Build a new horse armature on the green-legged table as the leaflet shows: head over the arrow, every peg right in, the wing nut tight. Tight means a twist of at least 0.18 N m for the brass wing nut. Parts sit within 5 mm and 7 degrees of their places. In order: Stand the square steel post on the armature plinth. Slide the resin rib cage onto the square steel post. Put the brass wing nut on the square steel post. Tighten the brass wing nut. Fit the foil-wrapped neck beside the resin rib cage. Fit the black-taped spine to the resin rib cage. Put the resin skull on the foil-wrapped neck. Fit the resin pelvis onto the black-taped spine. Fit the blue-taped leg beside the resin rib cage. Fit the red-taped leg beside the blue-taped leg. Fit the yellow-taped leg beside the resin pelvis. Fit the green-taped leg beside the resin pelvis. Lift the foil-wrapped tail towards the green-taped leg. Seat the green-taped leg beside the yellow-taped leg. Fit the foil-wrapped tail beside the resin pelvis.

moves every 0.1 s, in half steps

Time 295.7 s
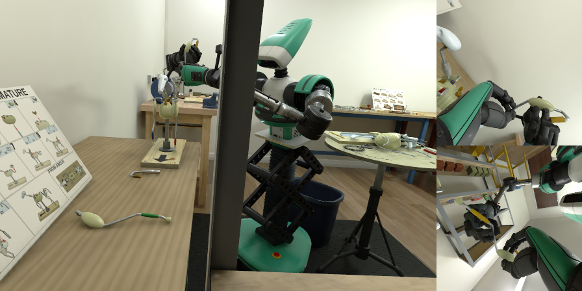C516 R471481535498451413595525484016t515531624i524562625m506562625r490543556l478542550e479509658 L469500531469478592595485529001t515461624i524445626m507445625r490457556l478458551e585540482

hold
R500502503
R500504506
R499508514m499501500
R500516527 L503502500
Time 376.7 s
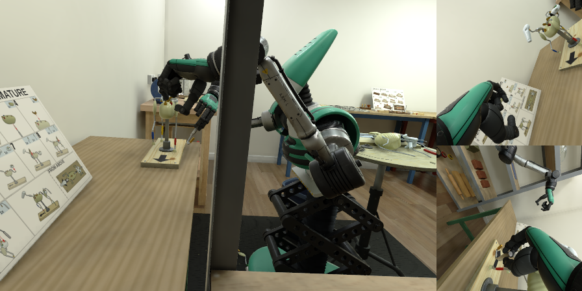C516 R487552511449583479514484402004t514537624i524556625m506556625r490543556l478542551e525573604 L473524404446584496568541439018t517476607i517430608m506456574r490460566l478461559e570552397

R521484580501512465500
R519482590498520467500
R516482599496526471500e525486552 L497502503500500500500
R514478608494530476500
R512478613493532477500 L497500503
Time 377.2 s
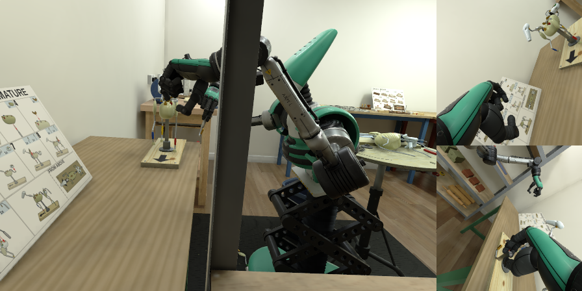C516 R493547534468593483492480402004t514537624i524556625m506556625r490543556l478542551e531571617 L474524403445583495568541439018t517476607i517430608m506456574r490460566l478461559e571551397

R512478613493534477500
R511478614493534477500t502516495m500494498
R511480614493534477500
R512482615493534480500
R512490615492534483500
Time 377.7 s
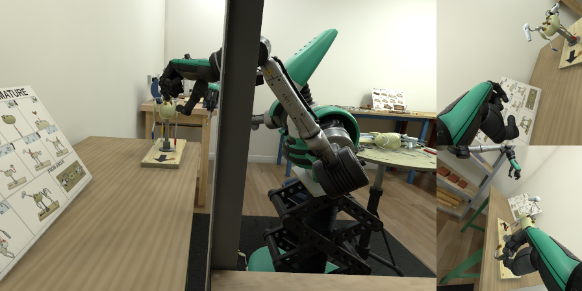C516 R498541562481597483461477411004t514537624i524556626m506556626r490543556l478542551e545569633 L474524403445584495568541439018t517476607i517430608m506456574r490460566l478461559e571551397

R512498615494534487500
R512510615495534494500e572512538
R512518615496534498500e565532522
R512526615496534501500e552548504
R512526615496534501500e544550495
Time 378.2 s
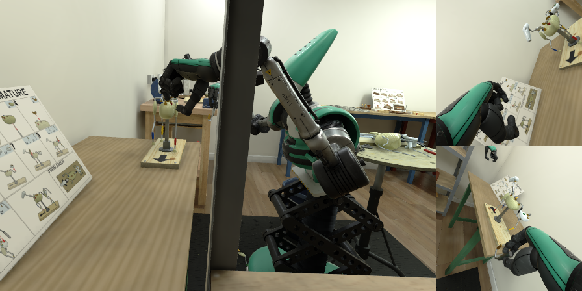C516 R502543590480596483436474428004t514537624i524556626m506556626r490543556l478542551e562576640 L474524403445584495568541439018t517476607i517430608m506456574r490460566l478461559e571552397

R513528617496536501500e551540497
R513526617497536503500e559528503
R513526617497534503500e561522505
R512526615497534503500e559516503
R512528615499534501500t503515494m500493496e548518497
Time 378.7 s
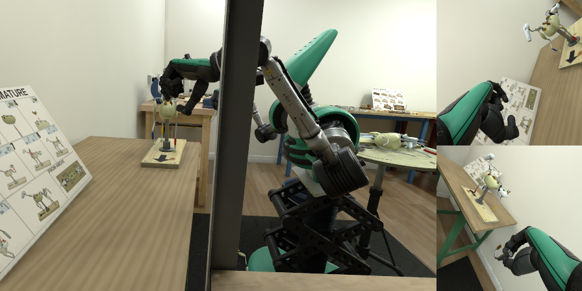C516 R506549618472595485419468451004t514537624i524556626m506556626r490543556l478542551e576585639 L474524403445584495568541439018t517476607i517430608m506456574r490460566l478461559e571552397

R513530614499534501500e536520492
R517540603500530500500e543520491
R518552589500526497500e546522488
R523570568505518493500
R527588548508510491500e550534474
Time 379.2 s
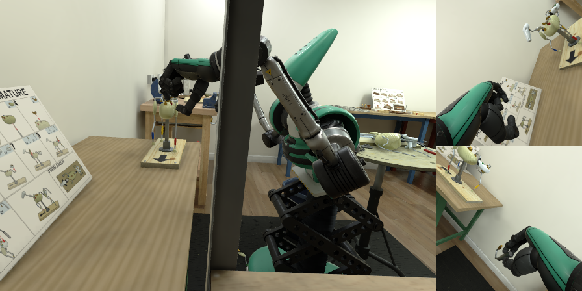C516 R510557640469595491410468471004t514537624i524556626m506556625r490543556l478542551e586592635 L474524403445584495568541439018t517476607i517430608m506456574r490460566l478461559e571551397

R531600531512504487500e565532471
R534606523512500484500e564532467
R536606522512500484500e555532459
R534610520509500484500
R534608520511500485500
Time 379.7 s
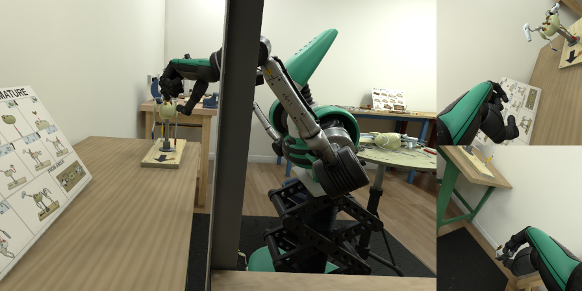C516 R520585647482598501406483471004t515537624i524556626m506555625r490543556l478542551e601600626 L474524403445584495568541439018t517476607i517430608m506456574r490460566l478461559e571551397

R534608520511498485500
R534608520512498484500
R533608519511500482500
R534608518511500485500
R534608518511500485500
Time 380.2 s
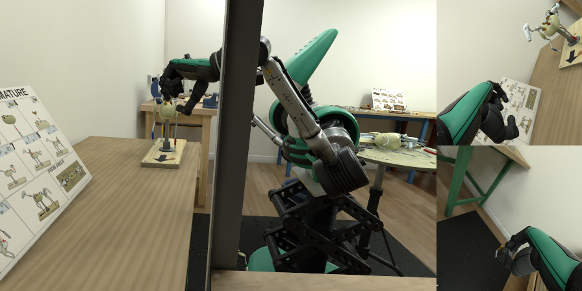C516 R529612652495599510405499469004t515537624i524556626m506555625r490543556l478542551e612604616 L474524403445584495568541439018t517476607i517430608m506456574r490460566l478461559e571551397

R536610519511498485500
R534610520511498485500
R534610520511498485500
R534608518512500484500
R536606516512500484500
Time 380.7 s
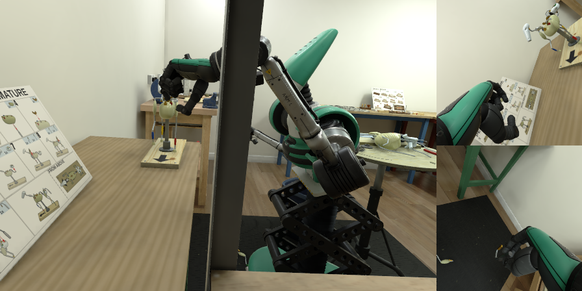C516 R539639657508598519406514469004t515537624i524556626m506555625r490543556l478542551e619605609 L474524403445584495568541439018t517476607i517430608m506456574r490460566l478461559e571551397

R539604511511500485500e523506463
R548598500509498489500
R556592488509498489500
R565582474508500491500e563476462
R571576463506500492500e580452479
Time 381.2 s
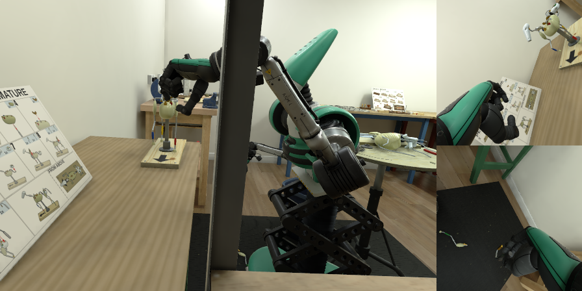C516 R552663656519594527408527470004t515537624i524556626m506555625r490543556l478542551e626605601 L474524403445584495568541439018t517476607i517430608m506456574r490460566l478461559e571551397

R577574458506500492500e584436489
R576574456506500492500t502515495m500494498e574432496
R576574456505500493500e558438499
R576574456505500493500e547446498
R576574456505498493500e537458491
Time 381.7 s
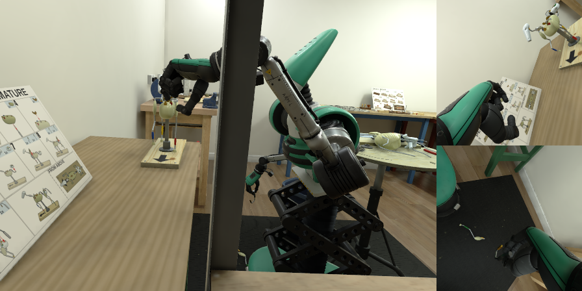C516 R571681645525591532411535472004t515536624i524556626m506555625r490543556l478542551e642590601 L474524403445584495568541439018t517476607i517430608m506456574r490460566l478461559e571552397

R576574456505498493500e530466489
R576574456506500492500e522480480
R576574456506500492500e517486480
R575574455505500493500e514490480
R576574456503498492500e509492489
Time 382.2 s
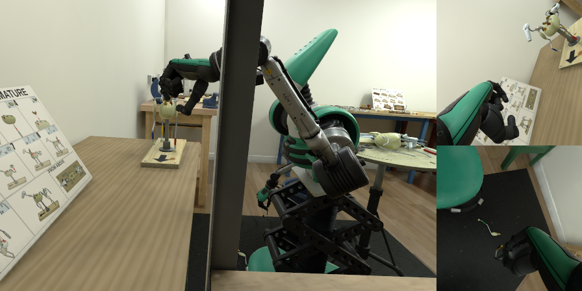C516 R591700634531588537413542473004t515536624i524556626m506555625r490543556l478542551e646586599 L474524403445584495568541439018t517476607i517430608m506456574r490460566l478461559e571551397

R570568459503500492500e503502489
R562558464505500493500e502504485
R545546473
R531532483502498496500
R515516492
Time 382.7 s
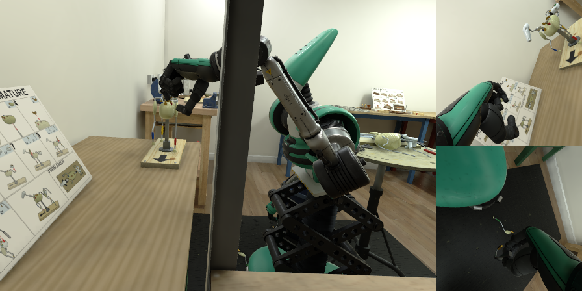C516 R605713626535585540416547475004t515536624i524556626m506555625r490543556l478542551e645588597 L474524403445584495568541439018t517476607i517430608m506456574r490460566l478461559e571551397

hold
hold
R499504501
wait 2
L496500501
hold
L496500501
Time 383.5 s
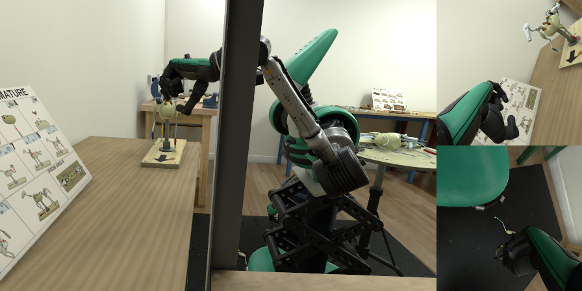C516 R606713626536584540416548474004t515536624i524556626m506555625r490543556l478542551e645588597 L474524403445584495568541439018t517476607i517430608m506456574r490460566l478461559e571551397

hold
hold
B502499500
B508497501
R500504500 B517493502
B525489502
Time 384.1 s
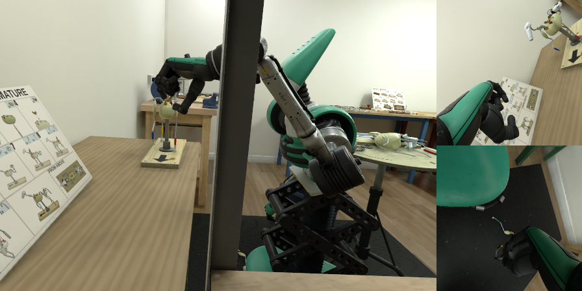C516 R601713627535584540416548474004t515536624i524556626m506555625r490543556l478542551e642588598 L471523403445583495568541439018t517476607i517430608m506456574r490460566l478461559e568551398

B533486503
B539484503
L496500501 B543482504
B545481504
B546481505
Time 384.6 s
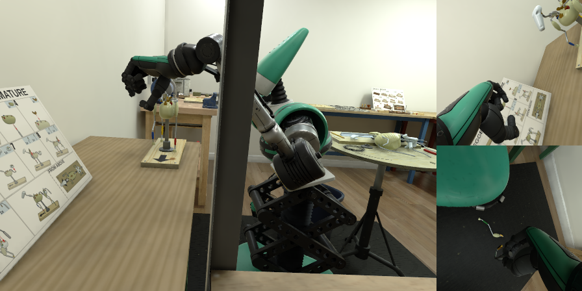C516 R579713634535584540416548473004t515536624i524556626m506555625r490543556l478542551e621588605 L450523410445584494569541440018t517476607i517430608m506456574r490460566l478461559e550551404

B544482505
B540481506
B534484504
B526488502
B518493501
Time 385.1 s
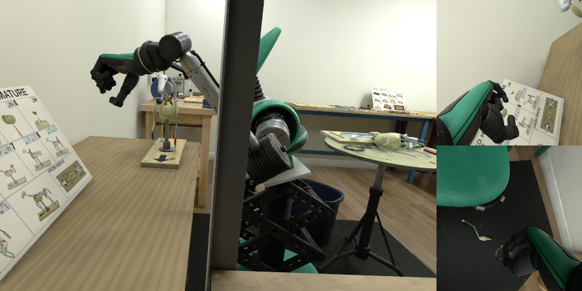C516 R559713641535584541417548472004t515536624i524556626m506555625r490543556l478542551e601588613 L433523415446584493570540441018t517476607i517430608m506456574r490460566l478461559e534551410

hold
Rt501515495m500494497
hold
hold
hold
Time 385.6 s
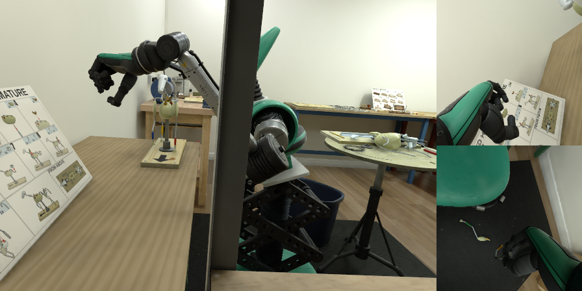C516 R558713641535584541417548472005t515536624i524556626m506555625r490543556l478542551e599588613 L432523414446584493570541441018t517476607i517430608m506456574r490460566l478461559e532551411

hold
hold
hold
R503506503 L503504503
R505516503e500506500 L498520504e481528503
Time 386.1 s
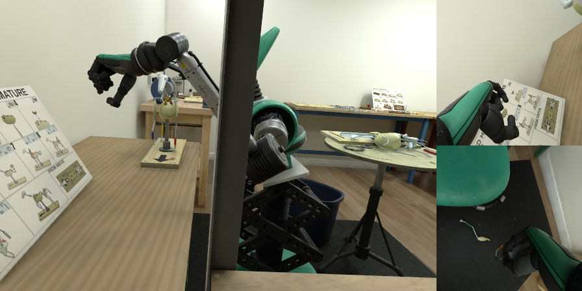C516 R558714641535584541417548472005t515536624i524556626m506555625r490543556l478542551e598588613 L432524414446584493570541441018t517476607i517430608m506456574r490460566l478461559e532551411

R507532502500500497500e497518508 L497540503500500497500e470554505
R508550500e491532511 L494560503e464574505
R503556500e488538508 L494560503e472576501
R503556500e488540505 L500556503e476574500
R501552501e490538501 L505550503e475570499
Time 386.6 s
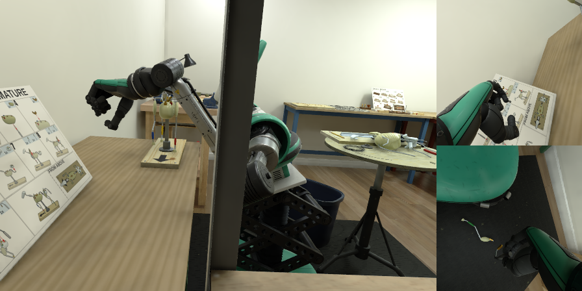C516 R560726641536583541418550472005t515536624i524556626m506555625r490543556l478542551e595596618 L431539414447585494570540441018t517476607i517430608m506456574r490460566l478461559e526567411

R500550500e492536500 L505544503e473568500
R499548501e490536501 L504540502e472564501
R496544501499500501500e492532500 L505534503e473558500
R493534501e496524498 L510522505499500501500e470550500
R492520500500500503500e499512499 L511504503500500503500e475532499
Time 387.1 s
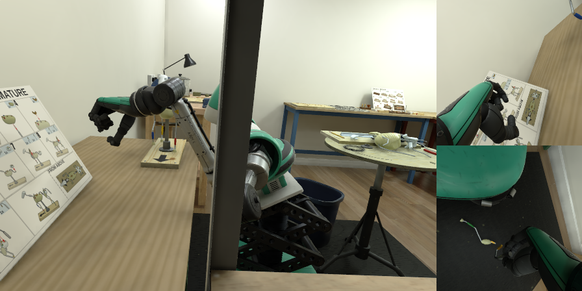C516 R559736641536584541417549472005t515536624i524556626m506555625r490543556l478542551e591605620 L432547414446584493570540441018t517476607i517430608m506456574r490460566l478461559e520582411

R494508500500500503500e503500497 L508494503e484514501
Re506494492
hold
hold
hold
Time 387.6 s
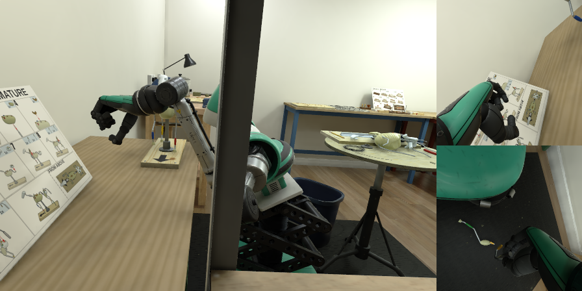C516 R558736641535584541417548472005t515536624i524556626m506555625r490543556l478542551e591606620 L432546414446584494570541441018t517476607i517430608m506456574r490460566l478461559e518584411

R500512500
R500524500
R500540500
R501554501
R500566503501500499500
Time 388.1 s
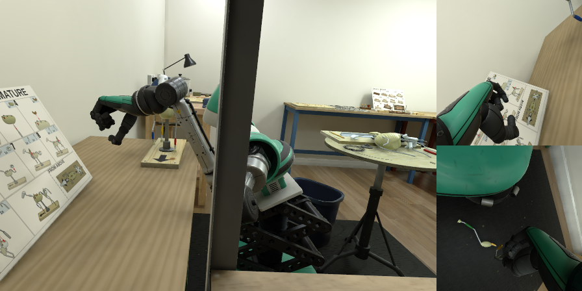C516 R558742641535584541417548472005t515536624i524556626m506555625r490543556l478542551e588612620 L432546414446584494570541441018t517476607i517430608m506456574r490460566l478461559e518584411

R499572501
R497574500
R499572501500498500500
R499566501
R500558500500500497500
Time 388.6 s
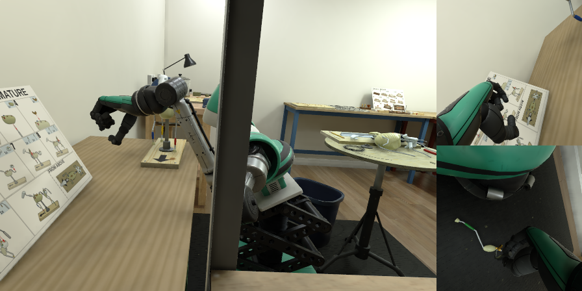C516 R557761642535583542417549472004t515536624i524556626m506555625r490543556l478542551e577626617 L432546415446584494570541441018t517476607i517430608m506456574r490460566l478461559e518584411

R501548501
R503542500500500500500
R504536502
R503532500
R501524501
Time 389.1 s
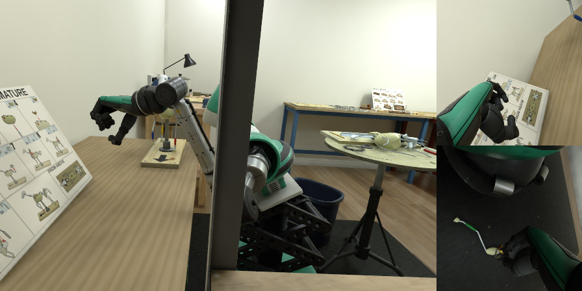C516 R558769642536583543418550473004t515536624i524556626m506555625r490543556l478542551e567635615 L432546414446584494570541441018t517476607i517430608m506456574r490460566l478461559e518584411

R500516500
R501510501
hold
hold
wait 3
R501508501
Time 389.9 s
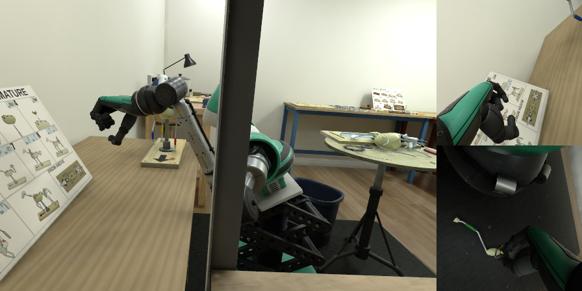C516 R558770642536583543418550473004t515536624i524556626m506555625r490543556l478542551e565636615 L432546414446584494570541441018t517476607i517430608m506456574r490460566l478461559e518584411

hold
hold
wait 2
R501508501
R500510503
R500514503
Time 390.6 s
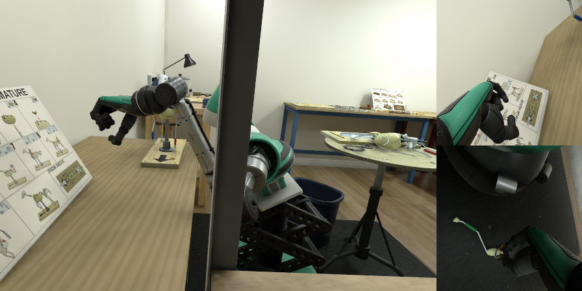C516 R558771642536583543418550473004t515536624i524556626m506555625r490543556l478542551e564637615 L432546414446584494570541441018t517476607i517430608m506456574r490460566l478461559e518584411

R500516503
R498518504
R497518505
R497516508
R495512510
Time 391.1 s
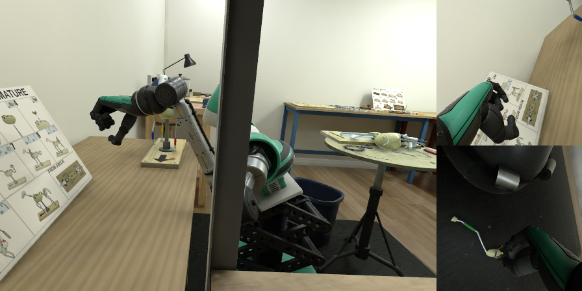C516 R557774643536583542418550473004t515536624i524556626m506555625r490543556l478542551e558640615 L432546414446584494570541441018t517476607i517430608m506456574r490460566l478461559e518584411

R494510511
R495510510i498491496m499493496
R497510511
R497508511
R495508512
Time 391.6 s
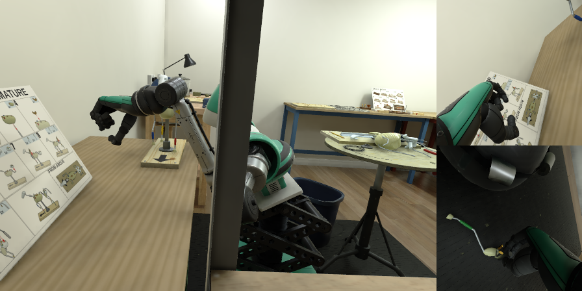C516 R556774645536583542418550473004t515536624i524556625m506555625r490543556l478542551e555641615 L432546414446584494570541441018t517476607i517430608m506456574r490460566l478461559e518584411

R492508512
R495510512
R497510511
R497508511
R494508511
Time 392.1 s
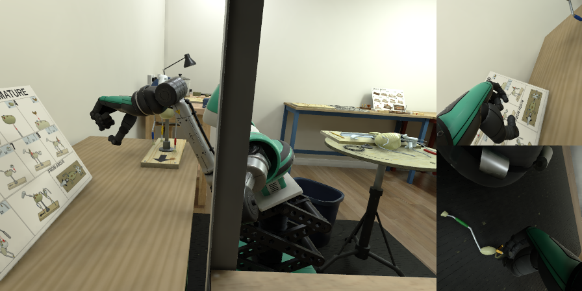C516 R554774647536583543418550473004t515536624i524556625m506555625r490543556l478542551e552642616 L432546414446584494570541441018t517476607i517430608m506456574r490460566l478461559e518584411

R495510512
R495510512
R497510511
hold
R497510505
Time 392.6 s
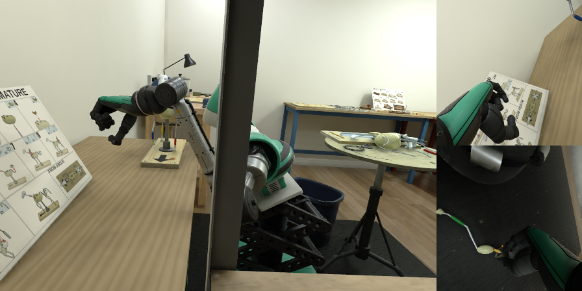C516 R553774650536583542418550473004t515536624i524556625m506555625r490543556l478542551e549642617 L432546414446584494570541441018t517476607i517430608m506456574r490460566l478461559e518584411

hold
hold
R503508503
hold
hold
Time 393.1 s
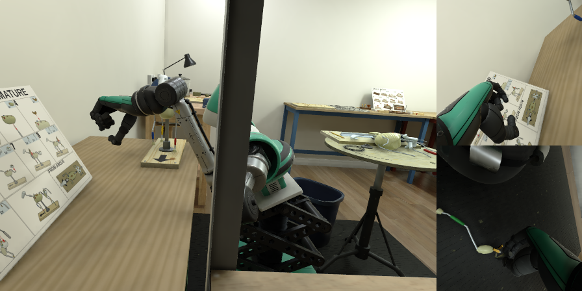C516 R553774650536583543418550473004t515536624i524556625m506555625r490543556l478542551e549642617 L432546414446584494570541441018t517476607i517430608m506456574r490460566l478461559e518584411

hold
Rt500515495i498491497m500494497
R501508504
R501506504
R500502506
R498500504
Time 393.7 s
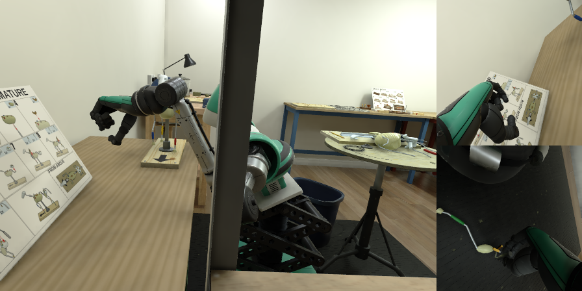C516 R553774650536583543418550473004t514537624i524556625m506555625r490543556l478542551e551641618 L432546414446584494570541441018t517476607i517430608m506456574r490460566l478461559e518584411

R497498505
R500496506
R501494504
R500492503
R498490504
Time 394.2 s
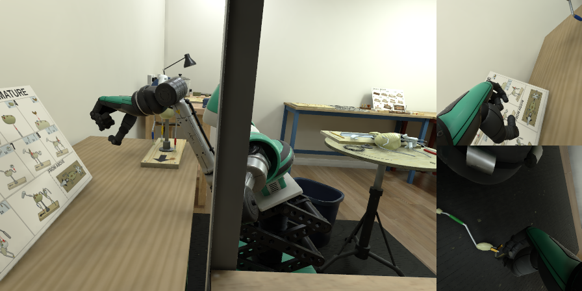C516 R552771651536583543418550473004t514537624i524556625m506556625r490543556l478542551e557638621 L432546414446584494570541441018t517476607i517430608m506456574r490460566l478461559e518584411

R500488503
R500488503
R501486501
R503484503499500501500
R504480502
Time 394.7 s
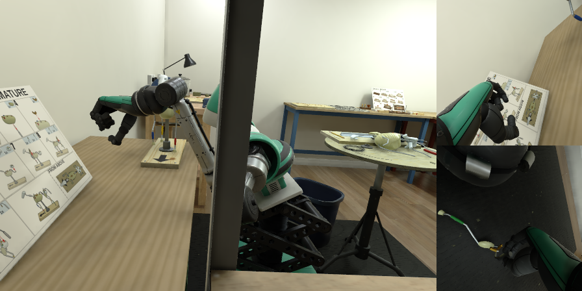C516 R552766651536583542418550473004t514537624i524556625m506556625r490543556l478542551e564633624 L432546414446584494570541441018t517476607i517430608m506456574r490460566l478461559e518584411

R504476499497500503500
R506474497497500505500
R507472499
R507472499498498504500
R507470499496498504500
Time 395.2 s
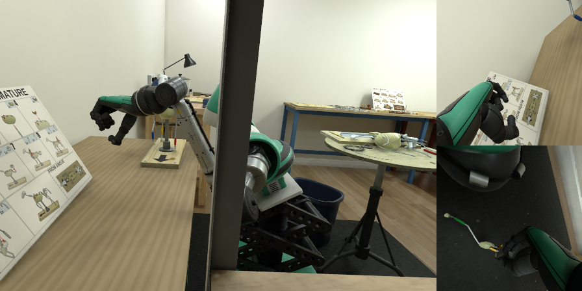C516 R553758651533585541416547471004t514537624i524556625m506556625r490543556l478542551e573625626 L432546414446584494570541441018t517476607i517430608m506456574r490460566l478461559e518584411

R509470498496500504500
R509470498496500504500
R510470496497500505500
R510468496497498505500
R513468491t501512496m500495498
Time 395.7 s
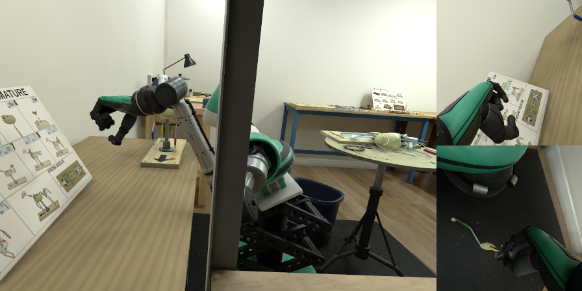C516 R555749649530587539415542469004t514537624i524556625m506556625r490543556l478542551e579616629 L432546415446584494570541441018t517476607i517430608m506456574r490460566l478461559e518584411

R512468492497500505500t501509497i498493497m500496498
R513468491497500505500
R512468492497500505500t501511497i498492497
R513468491496498504500
R512468492496498504500
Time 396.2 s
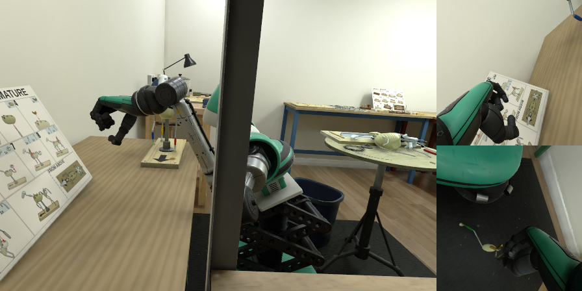C516 R558741647526589537414539468005t514536624i524556625m506556625r490543556l478542551e585607630 L432546414446584494570541441018t517476607i517430608m506456574r490460566l478461559e518584411

R512468492496498504500t501512496m500495498
R512470492497500505500
R512472492
R512476492t501512496i498491497
R509478492499500501500t501513496
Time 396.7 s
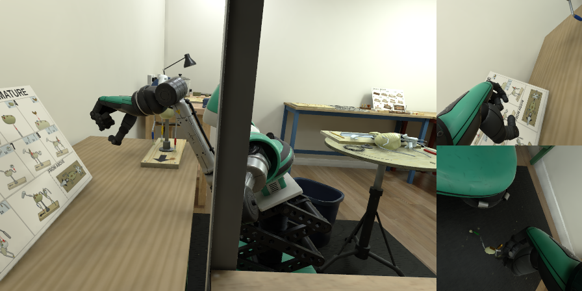C516 R561732645523591535413535466005t514537624i524556625m506556625r490543556l478542551e589598629 L432546414446584494570541441018t517476607i517430608m506456574r490460566l478461559e518584411

R507480493m500494497
R506480492t501513495
R506482492t501514495
R506482492i498490496
R507482493m500493497
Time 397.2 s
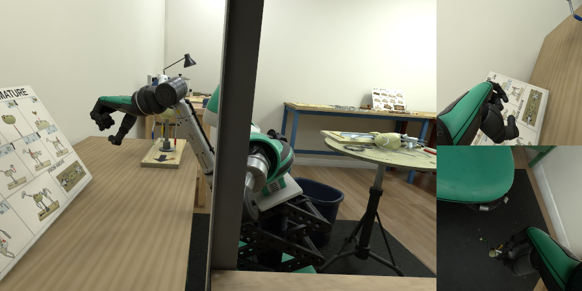C516 R562726642523591535413535466004t514537624i524556626m506556625r490543556l478542551e592593628 L432546414446584494570541441018t517476607i517430608m506456574r490460566l478461559e518584411

R506480492
R505480493
R504478496
R504476499
R501476499
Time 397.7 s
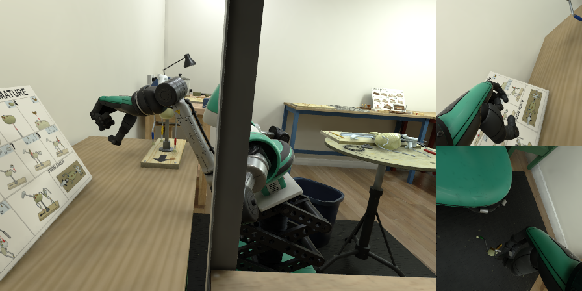C516 R564719641523591535413535466004t514537624i525556625m506556625r490543556l478542551e594586627 L432546415446584494570541441018t517476607i517430608m506456574r490460566l478461559e518584411

R500476500
R501474501
R501474501
R501478501
R501482501
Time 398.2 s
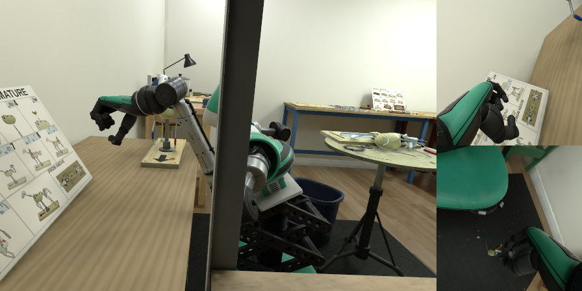C516 R564712641523591535413535466004t514537624i525556625m506556625r490543556l478542551e595579627 L432546414446584494570541441018t517476607i517430608m506456574r490460566l478461559e518584411

R501488501t502514495
R501492501
hold
hold
hold
hold
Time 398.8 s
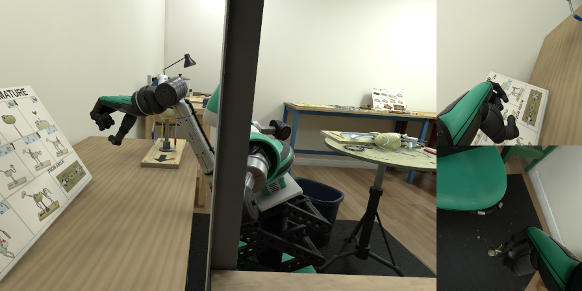C516 R564710641523591535413535466004t514537624i525556625m506556625r490543556l478542551e595577627 L432546414446584494570541441018t517476607i517430608m506456574r490460566l478461559e518584411

R500500500 L503494503
R500494500e509488492 L504486502499500501500e501490501
R500492497496510501500e513486491 L504484502e503486503
R502496496491520502500e512490489 L503490503e503490503
R505502493490524501500e508494491 L500502503
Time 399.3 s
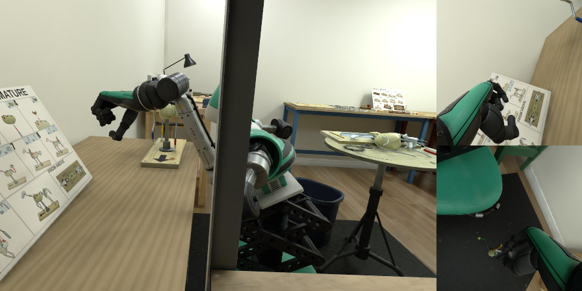C516 R564708640524592530410533472004t514537624i525556625m506556625r490543556l478542551e596576627 L433544414445583493569541441018t517476607i517430608m506456574r490460566l478461559e519581411

R506504500502492496500e506494492 L497506503
R505502506507476496500e505494493
Re503494495 L503498503500500500500
hold
L503500503
